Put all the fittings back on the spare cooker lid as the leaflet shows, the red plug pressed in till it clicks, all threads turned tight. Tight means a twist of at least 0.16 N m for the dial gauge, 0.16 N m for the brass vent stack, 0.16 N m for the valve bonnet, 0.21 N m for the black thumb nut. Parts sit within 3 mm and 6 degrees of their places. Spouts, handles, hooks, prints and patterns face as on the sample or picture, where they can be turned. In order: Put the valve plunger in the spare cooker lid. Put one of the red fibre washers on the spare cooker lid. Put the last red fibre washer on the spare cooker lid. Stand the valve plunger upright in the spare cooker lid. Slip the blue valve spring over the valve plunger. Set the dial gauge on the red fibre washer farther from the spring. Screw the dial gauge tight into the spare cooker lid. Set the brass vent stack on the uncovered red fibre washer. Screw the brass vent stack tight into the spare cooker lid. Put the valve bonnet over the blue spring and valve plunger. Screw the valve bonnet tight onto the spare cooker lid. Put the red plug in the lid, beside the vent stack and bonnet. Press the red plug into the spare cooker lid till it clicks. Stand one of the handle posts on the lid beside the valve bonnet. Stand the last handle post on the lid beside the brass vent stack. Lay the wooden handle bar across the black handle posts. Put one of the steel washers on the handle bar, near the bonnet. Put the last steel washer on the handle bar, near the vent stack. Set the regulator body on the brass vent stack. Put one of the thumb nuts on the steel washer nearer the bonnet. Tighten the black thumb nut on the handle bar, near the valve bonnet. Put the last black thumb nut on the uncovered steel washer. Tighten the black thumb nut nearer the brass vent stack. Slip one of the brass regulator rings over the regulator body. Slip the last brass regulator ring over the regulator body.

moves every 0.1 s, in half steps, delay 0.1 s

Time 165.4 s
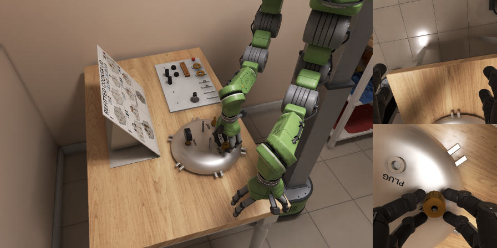C546 R531721434500600500580500440023t518481647i518519647m482519647r482481647e564667504 L547698354500600501400500492126t518574647i518426647m482426647r482574647e583653420

R502498502500390500500
R502498502500390500500
R503498504500390502500
R501498504500388502500
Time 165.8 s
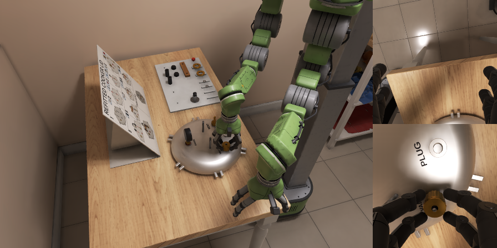C546 R531721434500600500598500518023t518481647i518519647m482519647r482481647e564665504 L547698354500600501400500492126t518574647i518426647m482426647r482574647e583653420

R502498502500388500500
R502498502500390500500
R500500502500390500500
R500500502500390500500
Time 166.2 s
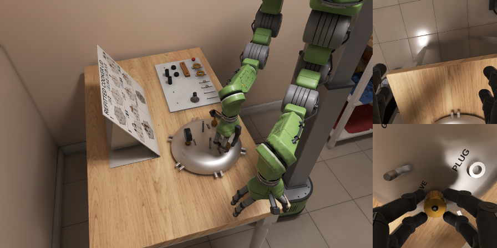C546 R531721434500600500552500585023t518481647i518519647m482519647r482481647e564663504 L547698354500600501400500492126t518574647i518426647m482426647r482574647e583653420

R500498502500390500500
R503498504500390500500
R503498504500390500500
R500498502498390500500
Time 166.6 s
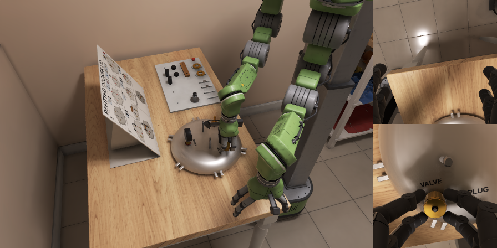C546 R531721434500600500472500596023t518481647i518519647m482519647r482481647e564660504 L547698354500600501400500492126t518574647i518426647m482426647r482574647e583653420

R500498502498390500500
R502498502500390500500
R502500502500388500500
R500502502500388500500
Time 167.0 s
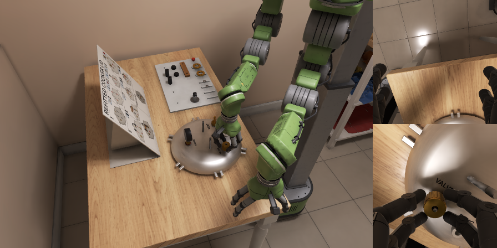C546 R531721434500600500410500544023t518481647i518519647m482519647r482481647e564658504 L547698354500600501400500492126t518574647i518426647m482426647r482574647e583653420

R501504504500390500500
R503504504500398500500
R502502502500436500500
Re500470498
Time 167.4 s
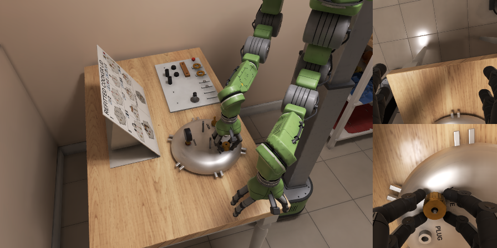C546 R531722434500600500403500476023t518481647i518519647m482519647r482481647e564656504 L547698354500600501400500492126t518574647i518426647m482426647r482574647e583653420

R500498502498496500500
hold
hold
Rt500503500i500497500m500497500r500503500
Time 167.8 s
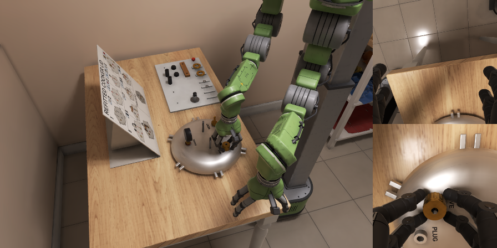C546 R531722434500600500403500474023t518481647i518519647m482519647r482481647e564654504 L547698354500600501400500492126t518574647i518426647m482426647r482574647e583653420

Rt500506500i500494500m500494500r500505500
Rr500505500
Rt500505500i500494500m500494500r500506500
Rt500504498i500495498m500495498r500506498
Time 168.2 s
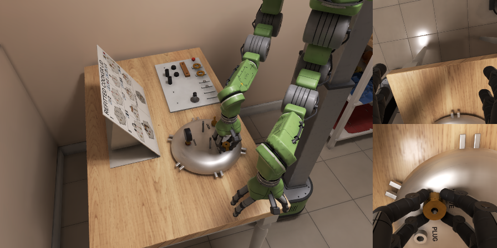C546 R531722434500600500403500475012t518486647i518514647m482514647r482486647e564654504 L547698354500600501400500492126t518574647i518426647m482426647r482574647e583653420

Rt500507497i500490496m500490496r500510496
R502500502500508500500t500508497i500488495m500489495r500512495e499486496 Le500502498
R502500502500548500500t500507497
R502500502500590500500
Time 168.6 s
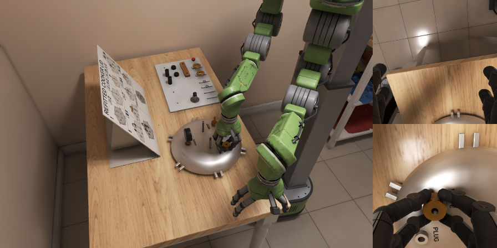C546 R531722434500600500401500490007t519489646i518511646m482511646r482488646e564653504 L547698354500600501400500493126t518574647i518426647m482426647r482574647e583653420

R500500502500610500500t500507497m500489496
R500500502500614500500i500489495m500489495r500511495
R502500502500614502500
R502500502500612502500
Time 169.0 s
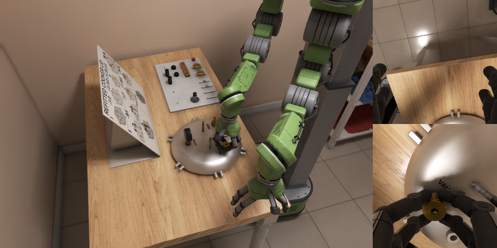C546 R531723434500600500419500559006t519489646i518511646m482511646r482489646e564656504 L547698354500600501400500492126t518574647i518426647m482426647r482574647e583653420

R500500502500614500500
R500498502498614500500
R500498502498614500500
R502500502500612500500
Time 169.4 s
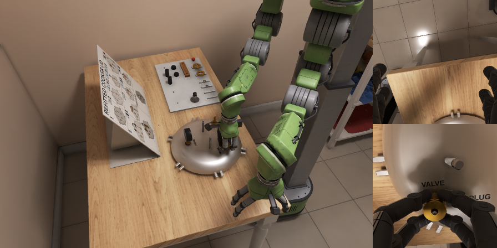C546 R531723434500600500502500600006t519489646i518511646m482511645r482489646e564660505 L547698354500600501400500492126t518574647i518426647m482426647r482574647e583653420

R500500502500614500500
R500500502500614500500
R500500502500614500500
R500498502500612500500
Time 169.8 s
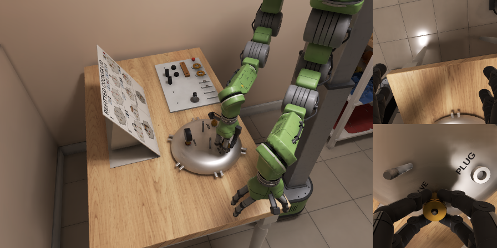C546 R531723434500600500577500564006t519489646i518511646m482511645r482489646e564663504 L547698354500600501400500492126t518574647i518426647m482426647r482574647e583653420

R500498502500612500500
R500500502500614500500
R500500502500614500500
R500500502500614500500
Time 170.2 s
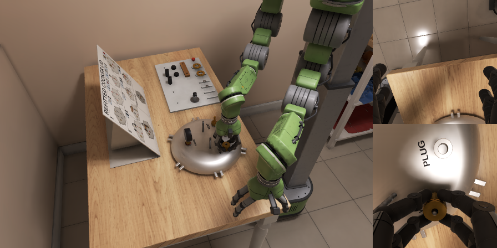C546 R531723434500600500599500484006t519489646i518511646m482511645r482489645e564665504 L547698354500600501400500492126t518574647i518426647m482426647r482574647e583653420

R500500502498612500500
R500500502498612500500
R500498502500614500500
R500498502500614500500
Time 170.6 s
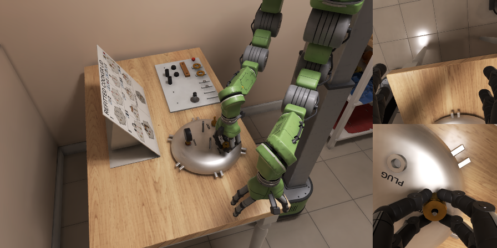C546 R531723434500600500553500415006t519489646i518511646m482511645r482489645e564667504 L547698354500600501400500492126t518574647i518426647m482426647r482574647e583653420

R500500502500614500500
R500500502500614500500
R500500502500614500500
R500500502498614500500
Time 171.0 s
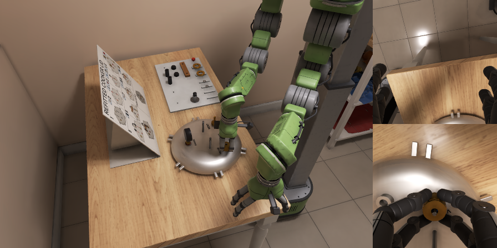C546 R531723434500600500481500402006t519489646i518511645m482511645r482489645e564668504 L547698354500600501400500492126t518574647i518426647m482426647r482574647e583653420

R500498502498612500500
R502498502500604500500
R502500502500566500500
R502500502500524500500
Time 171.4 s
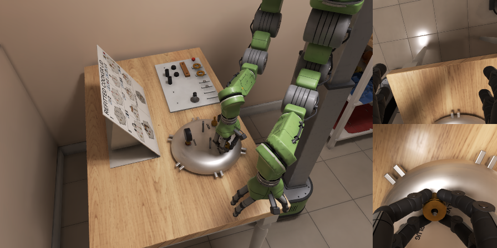C546 R531723434500600500416500446005t519489646i518511645m482511645r482489645e564670504 L547698354500600501400500493126t518574647i518426647m482426647r482574647e583653420

hold
hold
R502498502500498500500
R502498502500496500500t499503498i500494497m500494497r500507497
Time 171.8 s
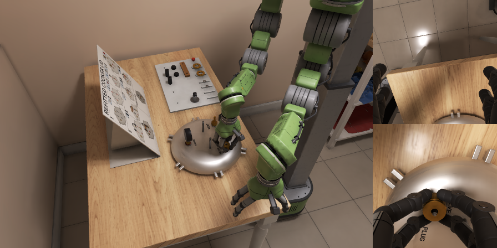C546 R531723434500600500415500448006t519489646i518511645m482511645r482489646e563669503 L547698354500600501400500492126t518574647i518426647m482426647r482574647e583653420

R502496502498494500500t499497500i500502500m500502500r500499500
R502494502498490500500t499492501i500508501m500507501r500493501
R500494502500480500500t500492501i500508501m500508501r500493501
R500496502500466502500t500493501i500507501m500508501r500493501
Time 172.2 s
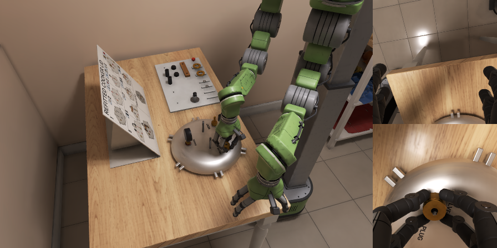C546 R531722434500600500420500440018t518483646i518517646m482516646r482483646e563669504 L547698354500600501400500492126t518574647i518426647m482426647r482574647e583653420

R503498504500436502500t500498500i500503500m500503500r500497500
R503496504500406500500m500501500r500499500
R500494502500394500500t500501500
R500492502500390500500
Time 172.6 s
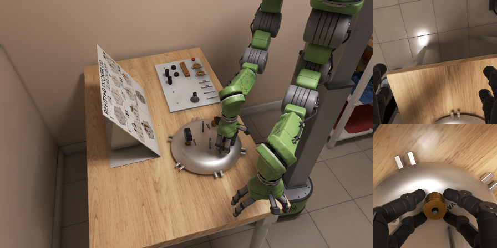C546 R531722434500600500461500408023t518480646i518520646m482520646r482480647e564669504 L547698354500600501400500492126t518574647i518426647m482426647r482574647e583653420

R503496504500390500500
R502498502500390500500
R500498502500390500500
R500498502500390500500
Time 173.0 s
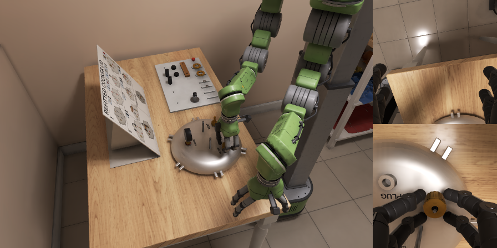C546 R531721434500600500551500414023t518481647i518520646m482520646r482480647e564667504 L547698354500600501400500492126t518574647i518426647m482426647r482574647e583653420

R503498504500390502500
R502498502500390502500
R502498502500390500500
R502498502500390500500
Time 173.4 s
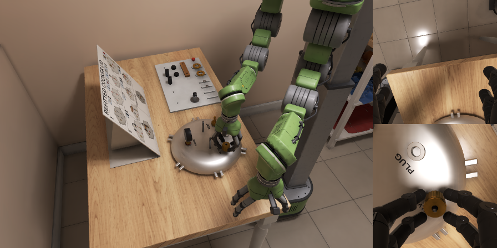C546 R531721434500600500598500480023t518481647i518520646m482520646r482480647e564665504 L547698354500600501400500492126t518574647i518426647m482426647r482574647e583653420

R500498502500390500500
R500498502500390500500
R501500504500390500500
R503500504500390502500
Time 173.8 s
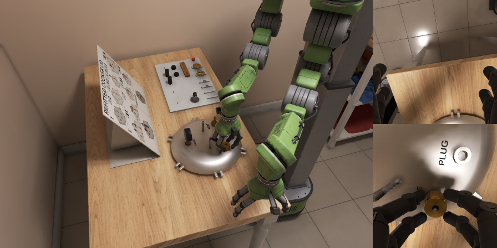C546 R531721434500600500581500558023t518481647i518520646m482520646r482480647e564663504 L547698354500600501400500492126t518574647i518426647m482426647r482574647e583653420

R502498502500388502500
R502498502500390500500
R502498502500390500500
R500498502500390500500
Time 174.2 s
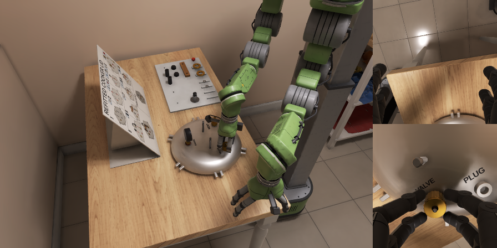C546 R531721434500600500511500599023t518481647i518520646m482520646r482480647e564661504 L547698354500600501400500492126t518574647i518426647m482426647r482574647e583653420

R500498502500390500500
R501498504500390500500
R503498504500390500500
R502498502500390500500
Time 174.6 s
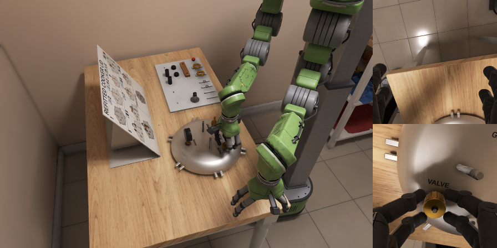C546 R531721434500600500434500575023t518481647i518520646m482520646r482480647e564659504 L547698354500600501400500492126t518574647i518426647m482426647r482574647e583653420

R502500502500390500500
R500502502500390500500
R500504502500388500500
R500504502500398500500
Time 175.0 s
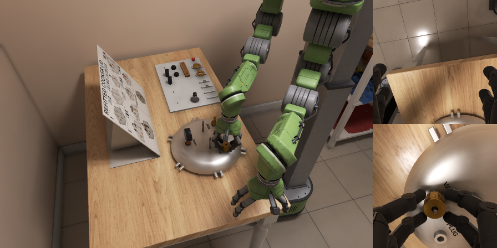C546 R531722434500600500400500501023t518481647i518520646m482520646r482480647e564656504 L547698354500600501400500492126t518574647i518426647m482426647r482574647e583653420

R503504504500436500500
hold
hold
hold
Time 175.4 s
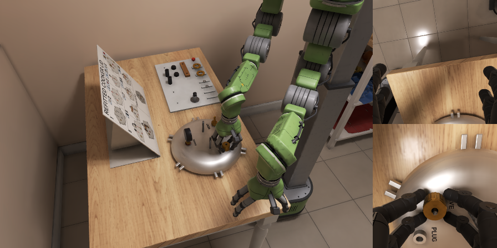C546 R531723434500600500404500473023t518481647i518520646m482520646r482480647e564656504 L547698354500600501400500492126t518574647i518426647m482426647r482574647e583653420

Rt500505500i500496500m500496500r500505500
hold
Rt500505500m500496500r500505500
Rt500504500i500496500m500496500r500505500
Ri500496500m500496500
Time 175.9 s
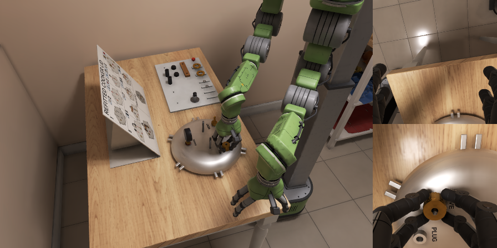C546 R531722434500600500404500473013t518486647i518516646m482515646r482486647e564656504 L547698354500600501400500492126t518574647i518426647m482426647r482574647e583653420

Ri500496500m500496500
Rt500503499i500497499m500496499r500505498
Rt500506497i500493496m500492496r500510495
Rt500509496i500489495m500489495r500513494
hold
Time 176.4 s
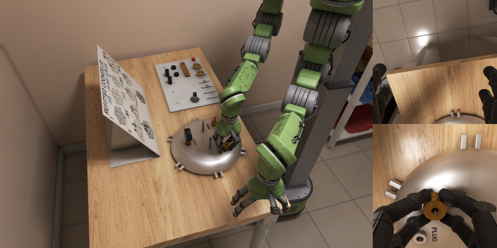C546 R531723434500600500404500473007t519489646i518512645m482512645r482489646e564656504 L547698354500600501400500492126t518574647i518426647m482426647r482574647e583653420

R500498502500524500500t500508497i500490496m500490496r500512495
R500500502498570500500
R500500502498602500500m500490496
R500500502500612500500
